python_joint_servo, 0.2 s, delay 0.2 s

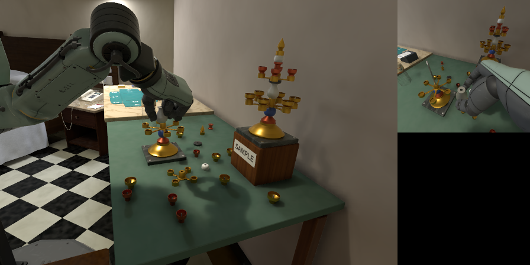R joints 21 -1 124 50 -105 -10, 450 63 191, -23 51 -83, 92 40 -1, 14, tips 19 33 148, 20 78 150, 8 54 76, -13 51 67. Torso joints 584. Base. Camera 493 -496 366, 9 93 -37, 100 -8 5
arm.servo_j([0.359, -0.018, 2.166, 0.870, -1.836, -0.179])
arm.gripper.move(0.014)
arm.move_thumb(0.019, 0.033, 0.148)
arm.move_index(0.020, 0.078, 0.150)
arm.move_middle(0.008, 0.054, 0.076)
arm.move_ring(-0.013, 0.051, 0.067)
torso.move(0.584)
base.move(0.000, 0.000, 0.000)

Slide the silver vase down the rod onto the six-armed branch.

arm.servo_j([0.126, 0.011, 2.309, 0.810, -1.821, 0.079])
arm.gripper.move(0.000)
arm.move_thumb(0.022, 0.055, 0.142)
arm.move_index(0.024, 0.057, 0.143)
arm.move_middle(0.008, 0.053, 0.076)
arm.move_ring(-0.013, 0.051, 0.068)
